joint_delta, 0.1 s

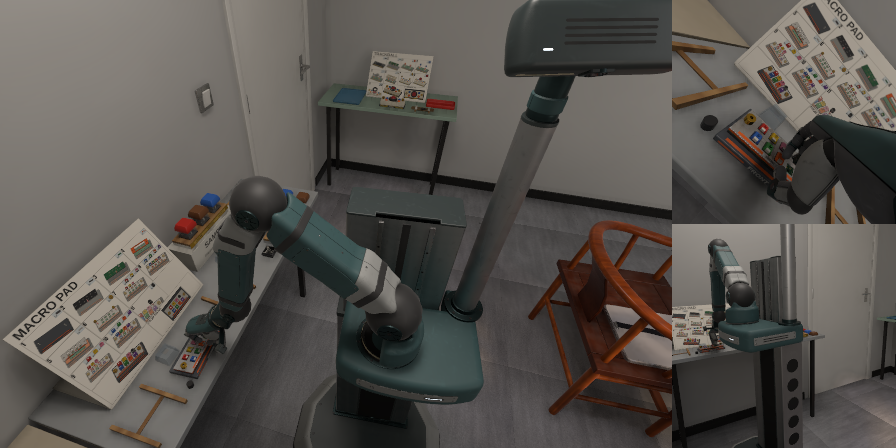R joints 94 44 124 -28 -3, 36 -499 781, -3 -6 -100, -4 -100 6, 6, tips 18 32 106, 18 62 108, 6 44 72. Torso joints 617. Base. Camera 491 -43 1691, -74 -13 -65, -18 98 1

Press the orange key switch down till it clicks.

R501507495505501501t500500500i500500500m500499501 B500500500
